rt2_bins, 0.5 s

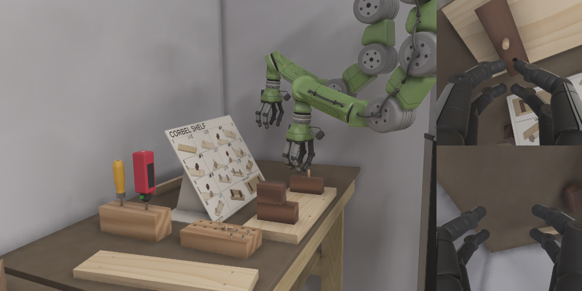R 422 -484 205, 11 -9 -99, 64 77 0, 58, tips 18 -37 147, 18 37 147, -18 37 147, -18 -37 146. L 342 -120 105, 7 -8 -99, 75 67 0, 8, tips 19 13 146, 18 -11 146, -18 -10 146, -18 10 146. Base. Camera 481 1224 420, 9 -98 -17, -100 -9 -4

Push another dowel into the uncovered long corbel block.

0 128 128 128 128 128 128 139 128 128 128 128 128 128 128 128 128 128 128 128 128 128 135 128 128 128 229 128 128 128 128 128 128 128 127 129 128 129 129 128 128 128
